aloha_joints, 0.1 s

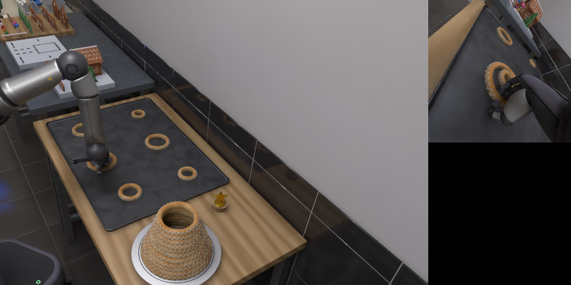R joints 132 40 -44 118 -86 48 7, 292 -371 2, 0 0 -100, 90 43 0, 4, tips 15 26 90, 16 49 91, 6 37 58, -8 34 52. Torso joints 773. Base. Camera -652 -1095 1022, 77 23 -60, 35 -93 9
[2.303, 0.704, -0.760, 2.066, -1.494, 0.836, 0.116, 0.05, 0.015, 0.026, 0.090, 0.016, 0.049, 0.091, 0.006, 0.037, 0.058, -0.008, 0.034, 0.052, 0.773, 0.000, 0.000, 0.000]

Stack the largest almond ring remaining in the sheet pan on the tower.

[2.378, 0.635, -0.829, 2.121, -1.525, 0.857, 0.162, 0.00, 0.015, 0.035, 0.086, 0.016, 0.041, 0.087, 0.006, 0.037, 0.055, -0.008, 0.034, 0.050, 0.773, 0.000, 0.000, 0.000]
